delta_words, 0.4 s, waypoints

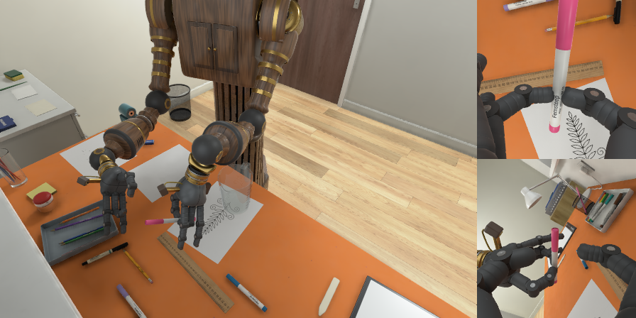R -297 582 473, 60 -2 -80, -44 82 -36, 40, tips 0 -30 129, 23 101 131, 0 28 130, -23 101 131. L -169 637 455, -39 87 -29, -52 5 85, 5, tips 0 14 128, 23 -78 145, 0 -9 129, -23 -78 145. Camera 802, 0 66 75, 100 0 0

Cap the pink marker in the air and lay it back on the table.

R left 1 away 1 tipaway 0 close 1t500500500i500502498m500499500r500502498 L right 92 down 33 away 2 tipnear 1 cw 11 tipright 12 close 5t500486490i500500500m500520488r500500500
